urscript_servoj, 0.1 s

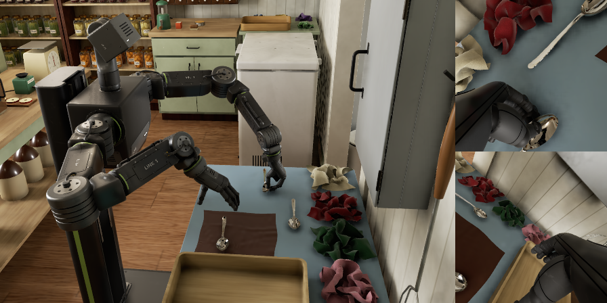R joints 87 81 -81 139 63 -75 61, 423 -267 983, 0 0 -100, 100 0 0, 81, tips 13 -10 103, 18 89 104, 3 90 105, -11 90 102, -24 88 86. L joints 91 27 -119 79 87 -56 58, 549 133 784, -46 -2 -89, -88 -4 46, 0, tips 14 -35 102, 20 -46 105, 6 -46 104, -8 -36 47, -18 -35 43. Torso joints 674. Base. Camera 596 -1253 1675, -13 87 -47, 99 13 -3
servoj([1.5247, 1.4205, -1.4085, 2.4296, 1.0996, -1.3136, 1.0621]) # right
rq_move(0) # right
set_thumb([0.013, -0.010, 0.103]) # right
set_index([0.018, 0.089, 0.104]) # right
set_middle([0.003, 0.090, 0.105]) # right
set_ring([-0.011, 0.090, 0.102]) # right
set_little([-0.024, 0.088, 0.086]) # right
servoj([1.5797, 0.4738, -2.0797, 1.3855, 1.5231, -0.9810, 1.0136]) # left
rq_move(255) # left
set_thumb([0.014, -0.035, 0.102]) # left
set_index([0.020, -0.046, 0.105]) # left
set_middle([0.006, -0.046, 0.104]) # left
set_ring([-0.008, -0.036, 0.047]) # left
set_little([-0.018, -0.035, 0.043]) # left
set_torso([0.674])
set_base([0.000, 0.000, 0.0000])

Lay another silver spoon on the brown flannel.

servoj([1.6050, 0.4804, -2.0702, 1.4142, 1.5297, -1.0062, 1.0252]) # left
set_thumb([0.015, -0.050, 0.096]) # left
set_index([0.018, -0.039, 0.101]) # left
set_middle([0.005, -0.039, 0.100]) # left
set_ring([-0.009, -0.037, 0.048]) # left
set_base([0.000, 0.000, -0.0003])
